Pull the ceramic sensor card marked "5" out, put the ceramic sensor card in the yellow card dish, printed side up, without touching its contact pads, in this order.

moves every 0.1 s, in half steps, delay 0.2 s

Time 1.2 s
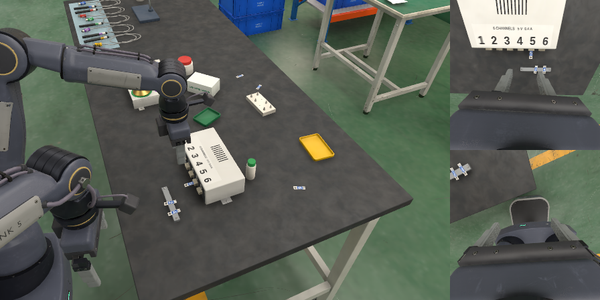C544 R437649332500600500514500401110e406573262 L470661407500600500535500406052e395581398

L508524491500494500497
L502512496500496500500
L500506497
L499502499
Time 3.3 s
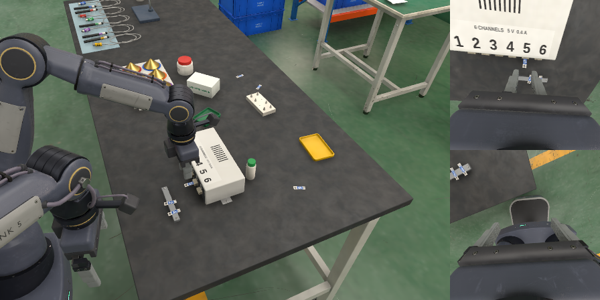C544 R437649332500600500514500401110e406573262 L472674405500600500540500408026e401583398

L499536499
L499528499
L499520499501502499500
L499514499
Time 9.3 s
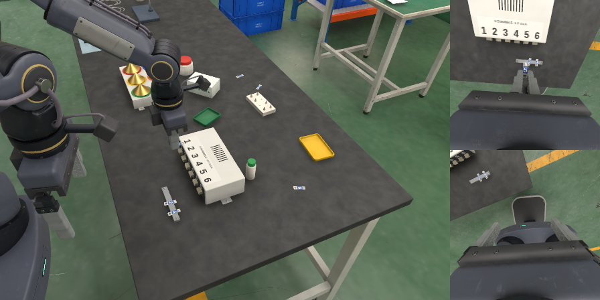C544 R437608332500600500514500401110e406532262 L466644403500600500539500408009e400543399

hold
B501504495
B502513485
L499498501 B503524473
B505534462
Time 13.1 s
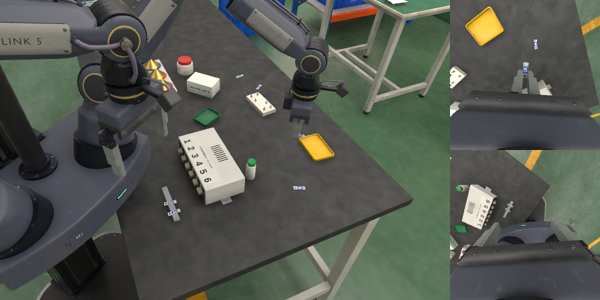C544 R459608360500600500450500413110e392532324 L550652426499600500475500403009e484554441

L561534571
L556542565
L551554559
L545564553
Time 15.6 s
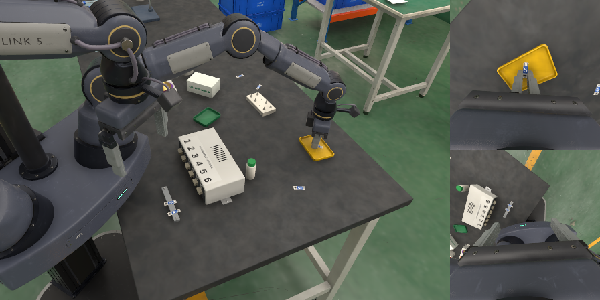C544 R459608360500600500450500413110e392532324 L573692453500600500475500403009e505594448

L497498500500500500512
hold
hold
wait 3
L499494499
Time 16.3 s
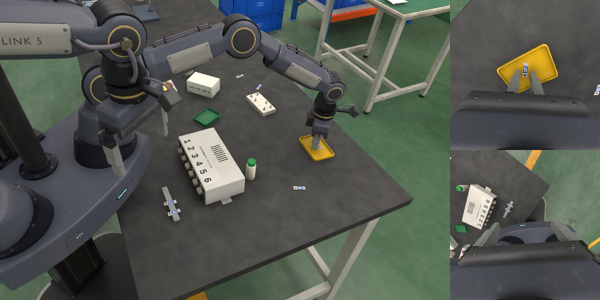C544 R459608360500600500450500413110e392532324 L573692453500600500475500403021e505594448

L499488499
L497480500
L496468498
L496454498500500500519
L490440498
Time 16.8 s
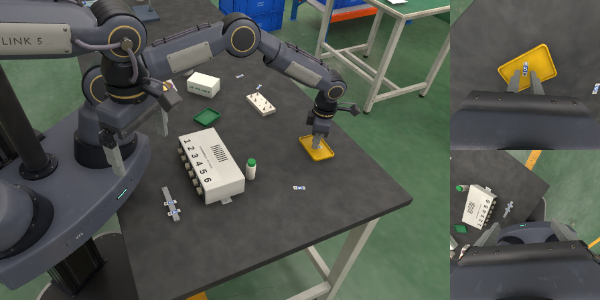C544 R460608360500600500450500413110e392532324 L573689453500600500475500403021e505591448

L483432496500500500539
L475432496
L468436494
L465446494
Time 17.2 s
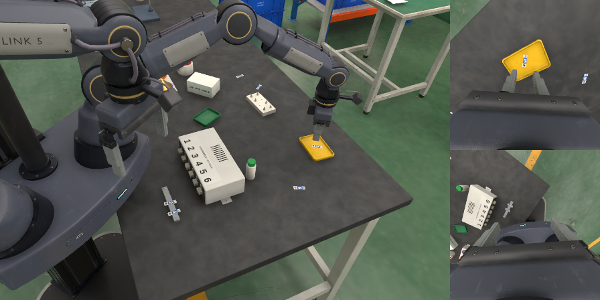C544 R459608360500600500450500413110e392532324 L571676452500600500475500403048e500580448

L468458494
L478472496
L486482496
L490488498
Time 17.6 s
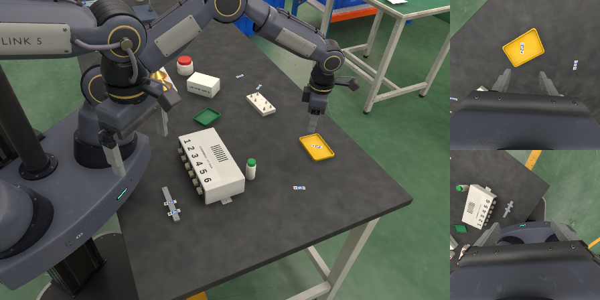C544 R459608360500600500450500413110e392532324 L564665451500600500475500403060e495570449

hold
L497498500
hold
hold
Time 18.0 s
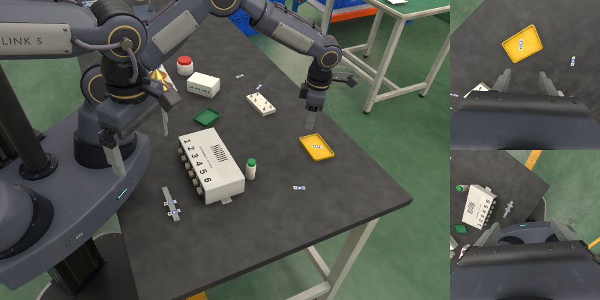C544 R459608360500600500450500413110e392532324 L563664451500600500475500403060e494568449

hold
hold
hold
hold
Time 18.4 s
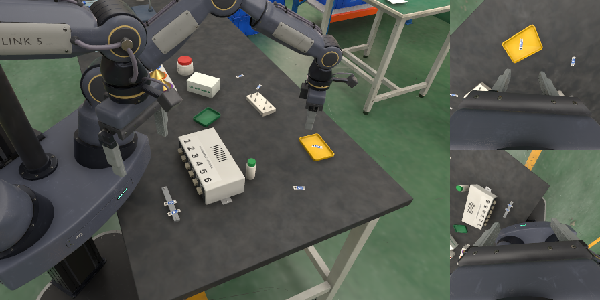C544 R459608360500600500450500413110e392532324 L563664451500600500475500403060e494568449

hold
hold
hold
hold
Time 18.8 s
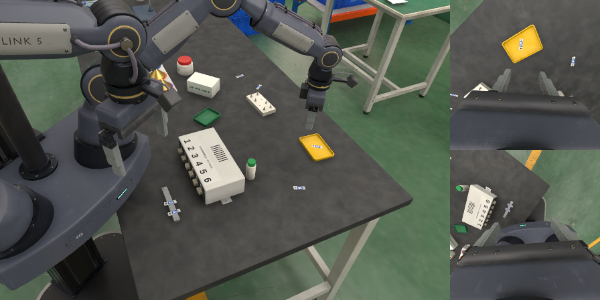C544 R459608360500600500450500413110e392532324 L563664451500600500475500403060e494568449

done
